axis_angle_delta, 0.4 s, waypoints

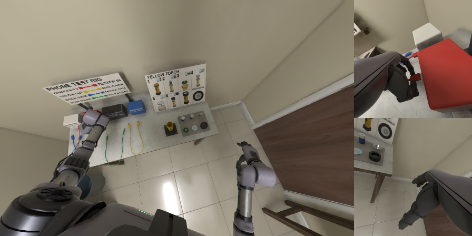R 382 -325 132, 0 0 -100, 100 0 0, 96, tips 15 -12 123, 26 105 124, 5 106 125, -16 106 122, -40 102 103. L 267 691 33, 7 11 -99, 69 -72 -3, 4, tips 16 -33 108, 22 -59 109, 5 -46 62, -12 -43 56, -28 -40 51. Base. Head 17 69. Camera 213 17 876, 35 11 -93, 30 -96 0

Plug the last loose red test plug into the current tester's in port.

right position: 0.0 0.0 0.0; thumb: 0.0 0.0 0.0
left position: 0.9 0.6 0.0; gripper: 0.0; thumb: 0.2 -1.0 -0.4; index: -0.1 1.0 -0.6; middle: 0.0 0.0 0.0; ring: 0.0 0.0 0.0; little: 0.0 0.0 0.0
base: 0.0 0.0 0.0
